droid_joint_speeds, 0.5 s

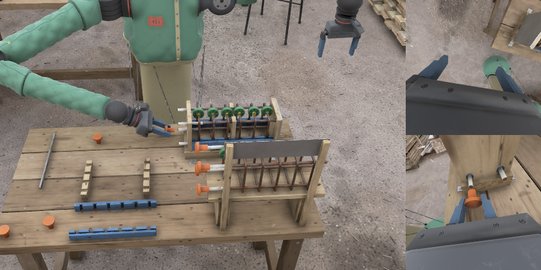R joints 80 55 -101 124 -68 23 -44, 610 -32 53, 4 87 -49, 100 -5 0, 34. L joints 12 105 0 114 108 -95 23, 556 605 330, 0 0 -100, 0 -100 0, 110. Torso joints 611. Base. Camera 1837 -66 1154, -73 10 -68, 13 99 2

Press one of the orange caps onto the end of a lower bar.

[0.06, -0.07, -0.07, 0.00, -0.12, -0.07, 0.17, 0.77, 0.00, 0.00, 0.00, 0.00, 0.00, 0.00, 0.00, 0.00, 0.000, 0.000, 0.000, 0.000]
